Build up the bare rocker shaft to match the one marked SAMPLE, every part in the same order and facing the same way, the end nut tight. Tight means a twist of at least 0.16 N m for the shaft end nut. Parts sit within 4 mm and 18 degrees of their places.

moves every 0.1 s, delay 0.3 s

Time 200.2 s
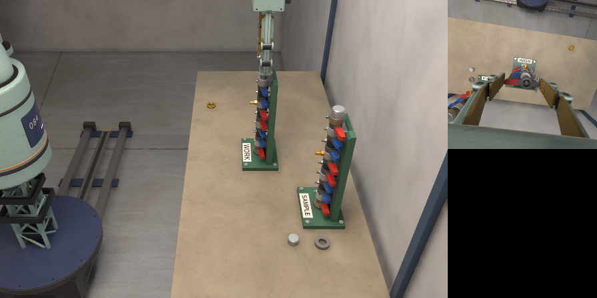C539 R531650535500600500500500600099e431503536

R500515500
R500511500
R500506500
R500505500500500500510
R500502500500500500508
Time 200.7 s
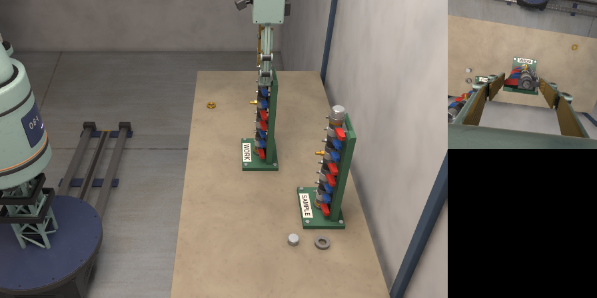C539 R531659535500600500500500600099e434507536

hold
hold
hold
hold
R494497500
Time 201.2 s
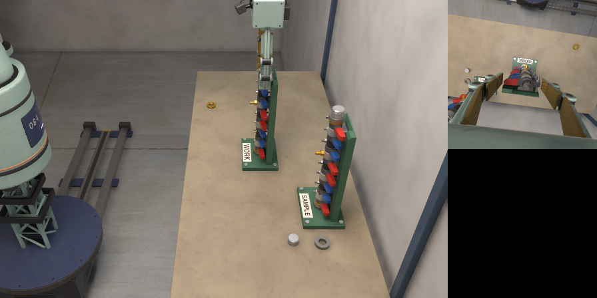C539 R531661535500600500500500600108e435507536

R486494500
R475488500
R468486501500500500460
R469490506500500501460
R474499512500499501460
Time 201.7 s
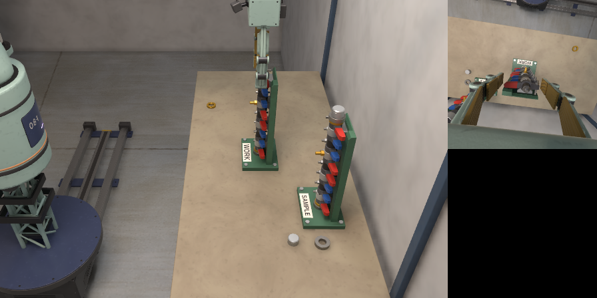C539 R528659535501600500500500600108e433505536

R480515525500498502460
R480526537500498502471
R481536548
R480541553
R480543555500501500500
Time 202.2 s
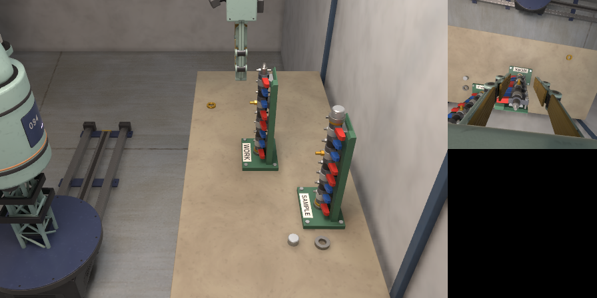C539 R513660542501600500498500600063e424497539

R481544555
R482543555
R483543555
R483544554
R483545554502501500500
